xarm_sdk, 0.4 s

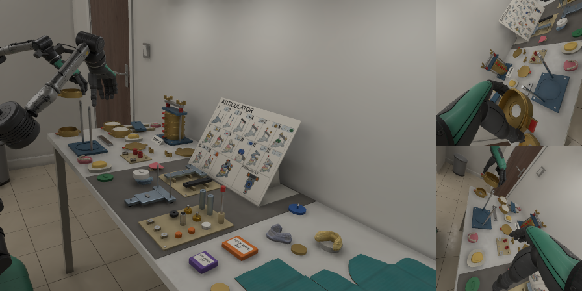R 480 -292 273, 2 1 -100, 57 82 1, 96, tips 15 -12 123, 21 106 124, 4 106 125, -13 107 122, -28 104 102. L 496 116 234, 5 8 -100, -84 54 0, 88, tips 15 6 124, 24 -100 125, 6 -95 125, -10 -43 56, -22 -42 51. Base. Camera 90 -1473 513, 59 75 -31, 80 -60 6
right.set_servo_cartesian([479.8, -292.3, 272.9, 179.2, 0.5, 145.1])
right.set_gripper_position(850)
right.move_thumb(15.0, -12.1, 123.1)
right.move_index(21.1, 105.7, 124.2)
right.move_middle(4.0, 106.3, 125.3)
right.move_ring(-12.5, 106.7, 121.6)
right.move_little(-28.1, 104.4, 102.2)
left.set_servo_cartesian([495.5, 116.0, 233.7, -180.0, 5.6, -122.9])
left.set_gripper_position(778)
left.move_thumb(15.1, 5.6, 124.3)
left.move_index(23.6, -99.8, 125.1)
left.move_middle(5.7, -94.9, 125.4)
left.move_ring(-9.9, -43.1, 55.9)
left.move_little(-21.8, -41.6, 50.8)
base.move(0.0, 0.0, 0.0)

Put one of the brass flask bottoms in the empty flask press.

right.set_servo_cartesian([479.7, -293.2, 272.7, 179.1, 0.5, 145.1])
right.move_thumb(14.9, -12.0, 123.1)
right.move_ring(-12.6, 106.7, 121.6)
left.set_servo_cartesian([511.1, 22.5, 260.9, -179.9, 5.7, -122.8])
left.set_gripper_position(646)
left.move_thumb(16.3, -30.2, 124.7)
left.move_index(22.5, -81.1, 127.2)
left.move_middle(5.8, -78.3, 124.2)
left.move_ring(-10.0, -43.4, 55.7)
left.move_little(-21.5, -41.6, 50.7)
base.move(0.0, -0.1, 0.0)
